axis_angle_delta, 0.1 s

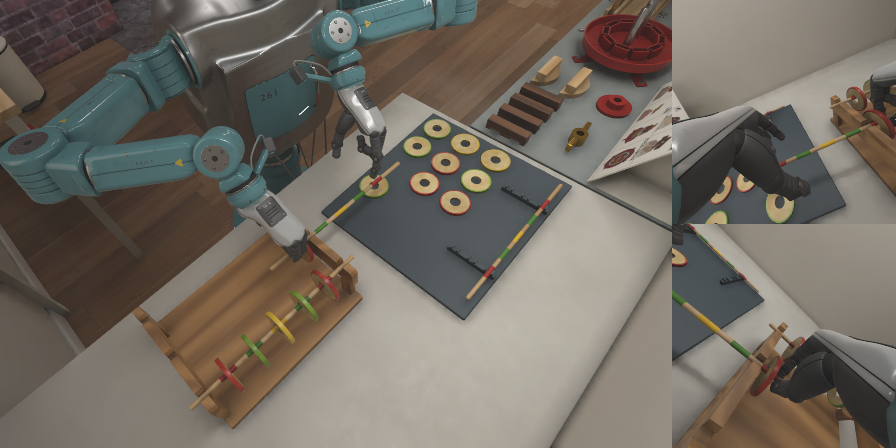R 553 -243 104, 0 0 -100, 99 12 0, 0, tips 15 37 124, 16 54 125, 6 44 67. L 502 -51 158, 7 -34 -94, -97 -23 2, 48, tips 15 -3 125, 15 -90 126, 6 -43 74. Base. Camera 921 -379 742, -47 30 -83, 62 78 -7

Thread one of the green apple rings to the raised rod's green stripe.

right position: 0.4 -3.0 0.0; thumb: 0.0 0.7 -0.2; index: 0.1 -0.6 -0.2; middle: 0.0 0.0 0.0
left position: -0.4 1.4 -0.2; rotation: 0.93 0.31 0.19 2.7; gripper: 4.9; thumb: 0.0 0.0 0.0; index: 0.0 0.1 0.0; middle: 0.0 0.0 0.0
base: 0.0 0.0 0.0
